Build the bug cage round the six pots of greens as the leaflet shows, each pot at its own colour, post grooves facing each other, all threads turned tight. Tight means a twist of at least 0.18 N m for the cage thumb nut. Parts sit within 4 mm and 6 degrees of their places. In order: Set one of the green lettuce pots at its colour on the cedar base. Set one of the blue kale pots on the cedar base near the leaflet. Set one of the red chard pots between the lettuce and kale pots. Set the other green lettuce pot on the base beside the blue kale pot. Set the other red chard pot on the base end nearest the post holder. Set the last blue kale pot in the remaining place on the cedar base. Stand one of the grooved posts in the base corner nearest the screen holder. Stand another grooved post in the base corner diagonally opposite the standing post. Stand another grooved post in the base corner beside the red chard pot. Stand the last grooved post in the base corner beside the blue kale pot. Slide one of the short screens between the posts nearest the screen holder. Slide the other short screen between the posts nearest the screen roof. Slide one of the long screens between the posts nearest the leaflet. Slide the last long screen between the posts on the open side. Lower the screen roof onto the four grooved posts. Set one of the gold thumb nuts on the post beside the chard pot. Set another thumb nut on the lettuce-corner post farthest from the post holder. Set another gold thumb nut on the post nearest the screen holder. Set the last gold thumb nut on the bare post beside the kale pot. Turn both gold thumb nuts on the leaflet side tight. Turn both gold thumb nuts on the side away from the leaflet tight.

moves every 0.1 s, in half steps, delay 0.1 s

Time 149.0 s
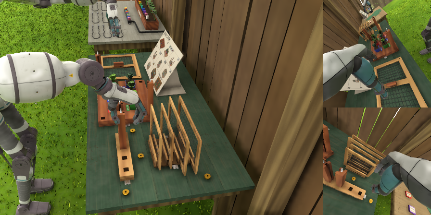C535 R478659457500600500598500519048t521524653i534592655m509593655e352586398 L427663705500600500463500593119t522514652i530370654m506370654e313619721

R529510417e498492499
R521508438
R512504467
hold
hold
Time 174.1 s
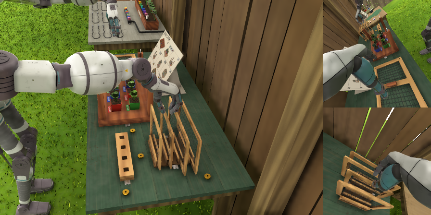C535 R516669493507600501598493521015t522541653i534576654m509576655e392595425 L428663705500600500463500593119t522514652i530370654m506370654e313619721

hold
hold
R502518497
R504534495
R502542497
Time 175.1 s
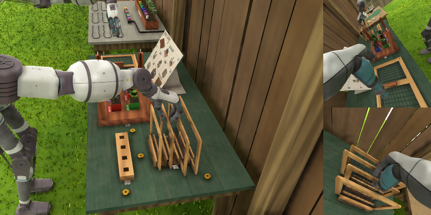C535 R517680493507600502598493520015t522541653i534576654m509576655e392599427 L428663705500600500463500593119t522514652i530370654m506370654e313619721

hold
Rt500503500i500499500m500498500
Rt500506500i500496500m500495500
Rm500495500
Rt500506500i500495500m500495500
Rt500501500i500495500m500499500
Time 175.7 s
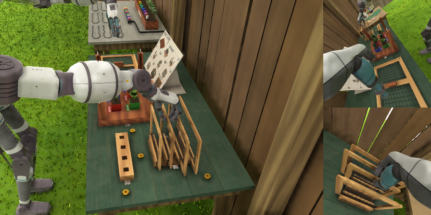C535 R517680493507600502598493520007t522545654i534573655m509572655e392600427 L427663705500600500463500593119t522514652i530370654m506370654e313619721

Rt500500499i500495500
Rt500508497i499498499m500496498
Rt501517495i498496498m499493497
Rt502522493i498493497m499491496
hold
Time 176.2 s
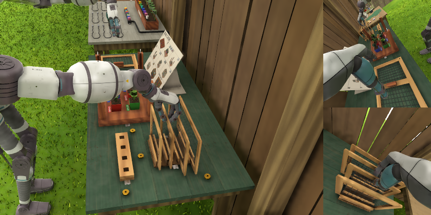C535 R517680493507600502598493520004t521546653i533570655m509570655e392600427 L427663705500600500463500593119t522514652i530370654m506370654e313619721

Rm499490495
Ri499491496
hold
R500496500
R500478500e500484497
R500456500
R499436502500498500500
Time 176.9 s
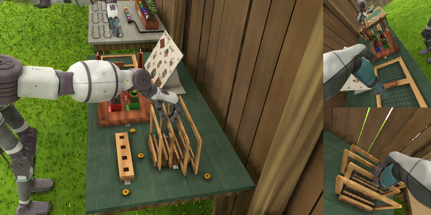C535 R517679493507600502598493520003t521547653i534570654m509570654e392599427 L428663705500600500463500593119t522514652i530370654m506370654e313619721

R494428505499496502500
R491410508502494501500
R490394510502490501500e492460484
R487390511500490500500e494458488
R487390515500488500500e496462492
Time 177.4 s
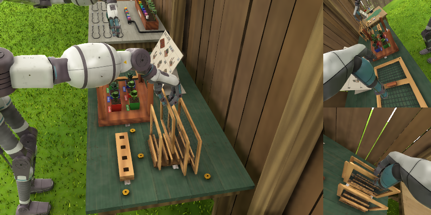C535 R515656494507600502597493525003t522547653i534570654m509570654e390590423 L428663705500600500463500593119t522514652i530370654m506370654e313619721

R487388515500488500500e498464493
R484396518499486502500e501468496
R476412529500476500500e500476497
R466430542502468501500e497482498
R460454545502464501500e498490499
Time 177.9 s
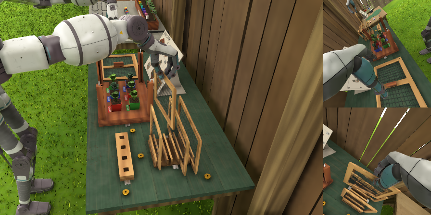C535 R511629500507600502592492538003t522547653i534570654m509570654e389582421 L427663705500600500463500593119t522514652i530370654m506370654e313620721

R457480548502462501500e500498500
R457490548500462500500
R459488549500462500500
R457492548502460501500
R456492550502460501500
